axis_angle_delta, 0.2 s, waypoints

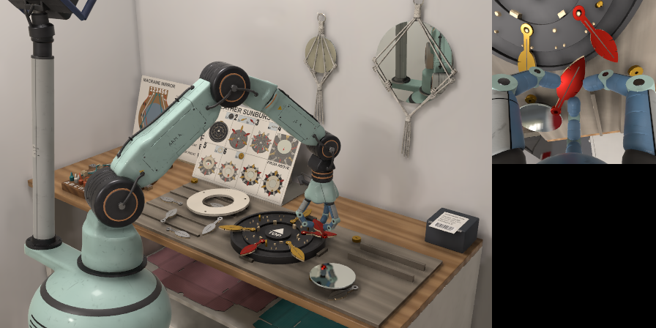R 500 -239 97, 0 0 -100, 71 -71 0, 31, tips 0 -27 133, 18 11 132, -19 11 132. Base. Camera -857 -1093 950, 71 59 -38, 63 -77 -2

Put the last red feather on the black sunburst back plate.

position: 1.4 6.3 0.0; rotation: 0.12 0.15 -0.98 2.3; gripper: 1.6; thumb: 0.0 0.7 -0.3; index: -0.3 -0.7 -0.4; middle: 0.4 -0.5 -0.3
base: 0.0 0.0 0.0
